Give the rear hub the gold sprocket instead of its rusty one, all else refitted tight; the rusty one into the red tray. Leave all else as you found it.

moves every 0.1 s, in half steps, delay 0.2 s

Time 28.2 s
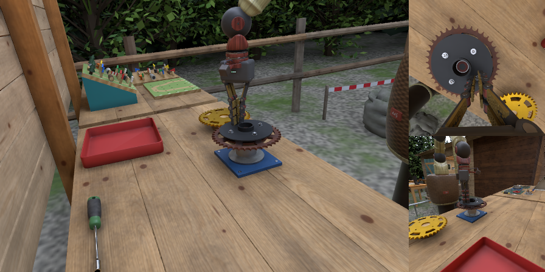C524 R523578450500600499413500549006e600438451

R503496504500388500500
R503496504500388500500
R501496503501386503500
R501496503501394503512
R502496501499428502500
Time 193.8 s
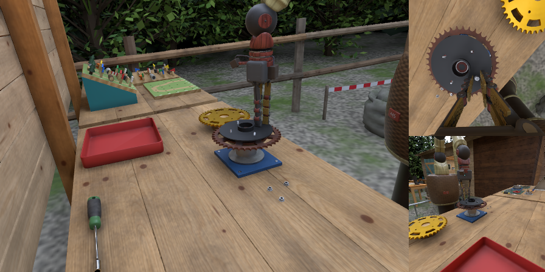C524 R539577443500600500568500573019e609429447

R504496502500622500500
R504496502500620500500
R501496503498620499500
R501496503498620499500
R504498502500622500500
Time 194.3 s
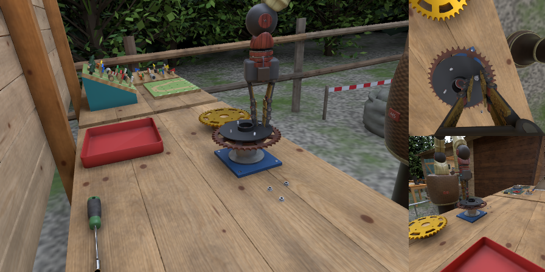C524 R539577443500600499597500478019e609429447

R504498502500622500488
R504496502500622500500
R502496501498614499481
R502496501498574499500
R502498501500530500500
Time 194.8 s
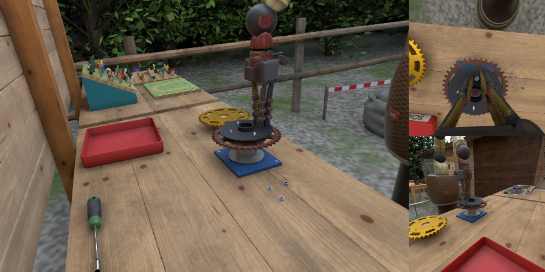C524 R539577443500600500529500404019e609429447

R504498502
R503498499
hold
hold
hold
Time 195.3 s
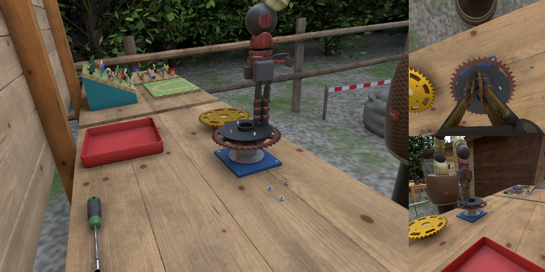C524 R539577443500600500507500400007e609429447

R502498501497454501500
R502498501500406500500
R502498501500380500500
R502498501500378500500
R503498499499378502500
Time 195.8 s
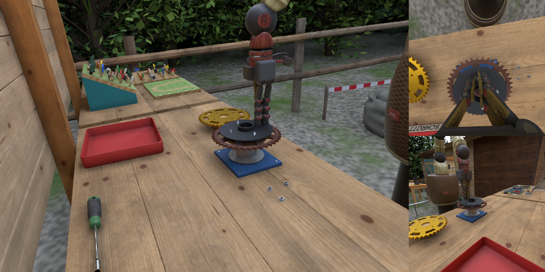C524 R539577443500600500545500411007e609429447

R503498499499378502500
R503496499500378500500
R503496499500378500500
R503498499502378501500
R503498499501380503500
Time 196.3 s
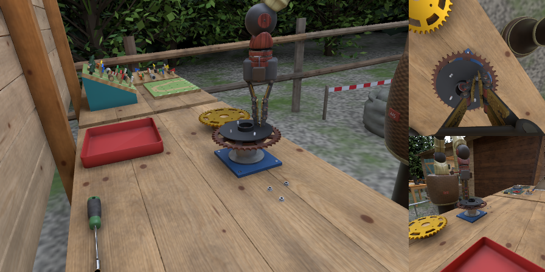C524 R538577443500600499599499484007e609429447

R503498499499380502500
R503496499500380500500
R503496499500378500500
R504496500500386500512
R504496502499424502500
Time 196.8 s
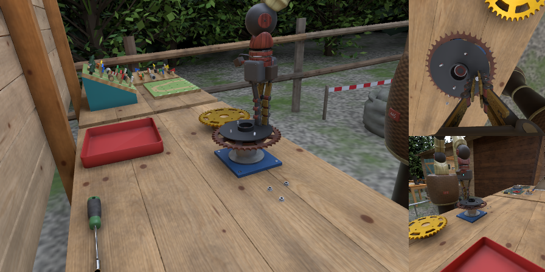C524 R539577443500600500556500583007e609429447

hold
hold
hold
R503498504500500500500
hold
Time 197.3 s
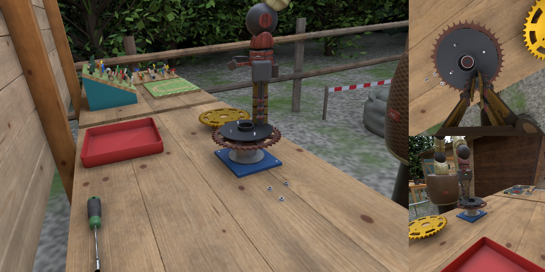C524 R539577442500600499515501599014e609428447

R501496503
hold
hold
R504496502500508500500
R504496502500546500500
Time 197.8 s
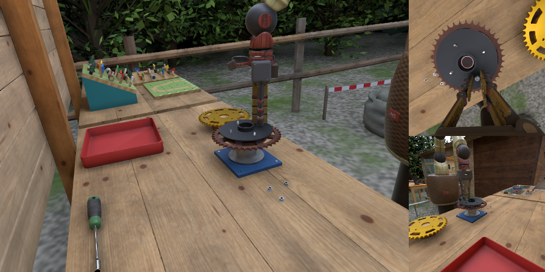C524 R539577443500600499515501599019e609429447

R504496502498590499500
R504498502498616499500
R503498504500620500500
R501498503500620500500
R502496501500620500500
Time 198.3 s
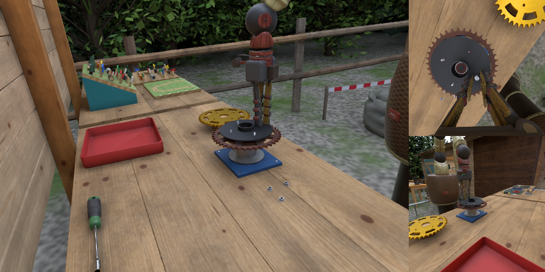C524 R539577443500600499576500565019e609429447

R502496501498622499500
R504496502498622499500
R503496504500622500500
R503496504500620500500
R502496501500620500500
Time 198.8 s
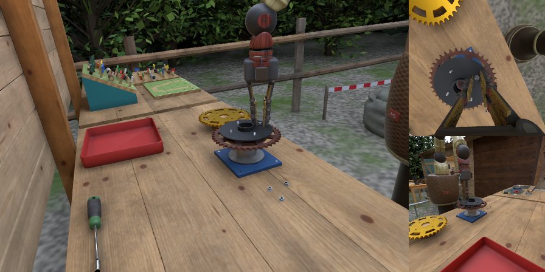C524 R539577443500600499594499467019e609429447

R502498501498620499488
R502498501498620499500
R504496502500614500481
R504496502500576500500
R504496502
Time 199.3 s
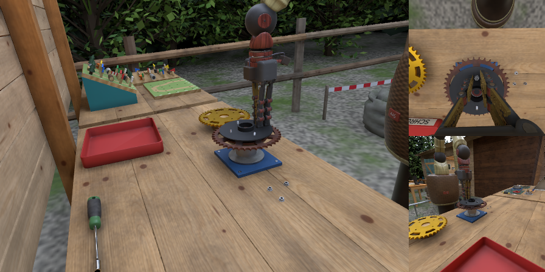C524 R539577443500600499530499405019e609429447

hold
hold
hold
hold
hold
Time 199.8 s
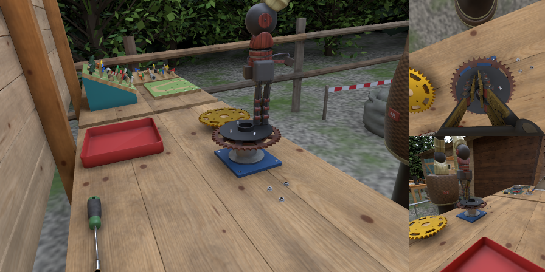C524 R539577443500600500507500400007e609429447

R503498499500454500500
R502498501500408500500
R502498501500380500500
R500498500500376500500
R502498501500378500500
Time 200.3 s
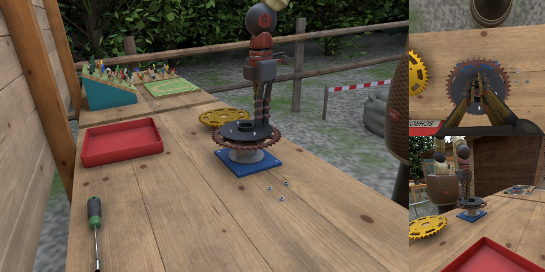C524 R539577443500600500553500415007e609429447

R503498499500378500500
R503498499499378502500
R503498499500378500500
R503498499500380500500
R503498499500380500500
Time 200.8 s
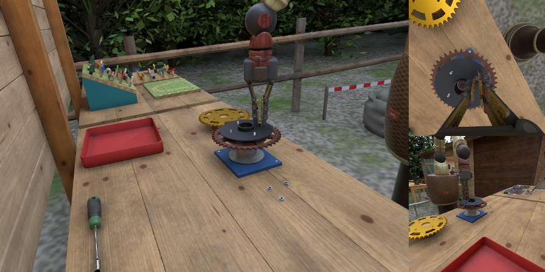C524 R539577443500600499600500505007e609429447

R503498499499378502500
R503498499499378502500
R503496499500378500500
R502496501500386500512
R504496502499426502500
